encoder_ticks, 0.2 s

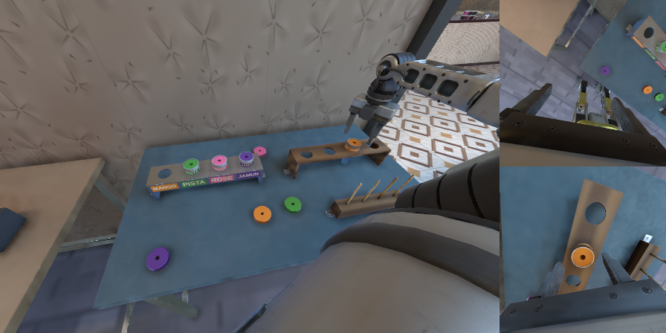R joints 110 98 -112 78 -92 88 -115, 299 -630 138, 0 0 -100, -99 -10 0, 70. L joints 130 49 -101 112 122 -98 63, 357 188 351, 0 0 -100, 0 -100 0, 110. Torso joints 439. Base. Head -35 46. Camera 106 -46 494, 57 -40 -72, -57 -82 0
3298,3158,778,2940,1002,3046,744,70,3533,2602,897,3321,3434,928,2765,110,439,0,0,2048,1649,2570

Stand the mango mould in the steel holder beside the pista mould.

3291,3156,772,2940,1006,3034,745,70,3532,2602,897,3321,3434,928,2765,110,439,0,0,2048,1649,2570
